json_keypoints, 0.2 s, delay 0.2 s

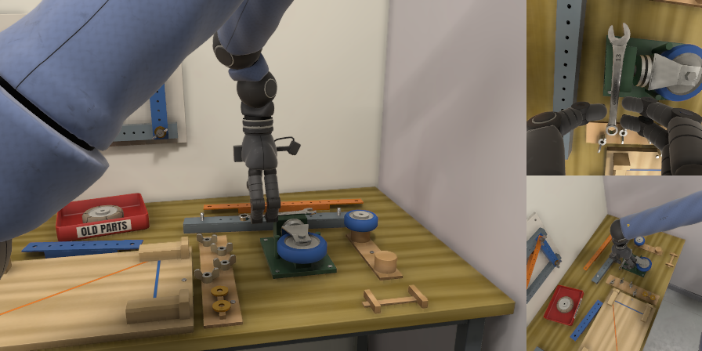R 527 -664 66, -4 1 -100, -99 12 5, 20, tips 0 -23 159, 15 20 160, -15 20 160. Base. Camera -316 -415 434, 91 -28 -30, -30 -96 -2
{"arm": {"points": [532.2, -664.5, 186.0, 546.9, -666.1, 65.2, 506.8, -661.2, 67.1], "thumb": [0.0, -22.6, 158.9], "index": [15.2, 20.4, 160.3], "middle": [-15.2, 20.3, 160.1]}, "base": [0.0, 0.0, 0.000]}

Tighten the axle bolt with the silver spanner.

{"arm": {"points": [532.1, -664.5, 180.0, 546.9, -666.1, 59.2, 506.7, -661.2, 61.0], "thumb": [0.0, -22.5, 158.9], "index": [15.2, 20.2, 160.3], "middle": [-15.2, 20.3, 159.9]}}
